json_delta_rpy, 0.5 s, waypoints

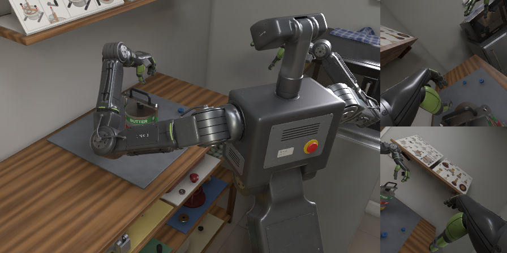R 460 -202 343, 50 50 -71, 50 50 71, 96, tips 15 -13 123, 21 105 124, 4 106 125, -13 107 121, -27 101 104. L 509 257 292, 22 -24 -95, -62 72 -33, 37, tips 15 -21 125, 24 -73 126, 6 -73 126, -10 -40 66, -21 -39 59. Base. Camera -716 610 933, 76 -33 -56, -37 -93 5

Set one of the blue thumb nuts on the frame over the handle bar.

{"right": {"position": {"x": 0.2, "y": -1.4, "z": -0.2}, "rotation": {"roll": 0.1, "pitch": 0.0, "yaw": 0.0}, "thumb": {"thumb_x": 0.0, "thumb_y": -0.2, "thumb_z": 0.2}, "index": {"index_x": 0.5, "index_y": -0.5, "index_z": 0.4}, "middle": {"middle_x": 0.0, "middle_y": 0.6, "middle_z": 0.0}, "ring": {"ring_x": -0.1, "ring_y": 0.0, "ring_z": 0.0}, "little": {"little_x": -0.8, "little_y": 3.0, "little_z": -1.9}}, "left": {"position": {"x": 24.7, "y": -152.7, "z": -106.4}, "rotation": {"roll": 12.5, "pitch": 3.0, "yaw": 17.4}, "thumb": {"thumb_x": 0.1, "thumb_y": 0.3, "thumb_z": 0.0}, "index": {"index_x": 0.1, "index_y": -0.2, "index_z": 0.1}, "middle": {"middle_x": 0.0, "middle_y": -0.2, "middle_z": 0.1}, "ring": {"ring_x": -0.1, "ring_y": 0.0, "ring_z": -0.3}, "little": {"little_x": -0.3, "little_y": 0.0, "little_z": -0.7}}}
